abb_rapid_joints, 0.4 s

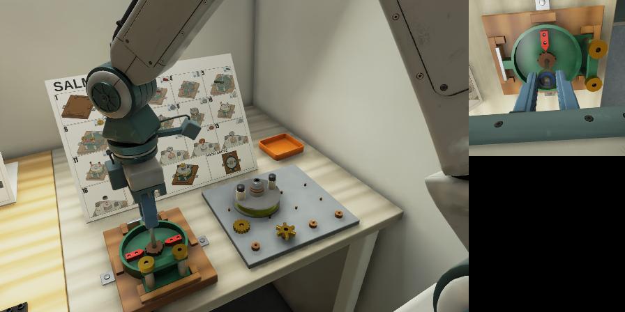R joints 2 32 31 113 -25 42 -45, 485 181 891, -1 0 -100, -100 1 1, 23. Torso joints 499. Base. Camera 53 256 1268, 74 -41 -53, -49 -87 -1
MoveAbsJ [1.9,32.3,31.5,112.7,-24.7,42.2,-44.8], vmax, fine, tool0;
g_MoveTo 22.9;
Set_torso [498.6];
Set_base [0.0,0.0,0.0];

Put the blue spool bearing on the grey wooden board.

MoveAbsJ [8.9,26.5,36.2,115.1,-21.7,45.7,-49.1], vmax, fine, tool0;
g_MoveTo 12.6;
Set_torso [497.6];
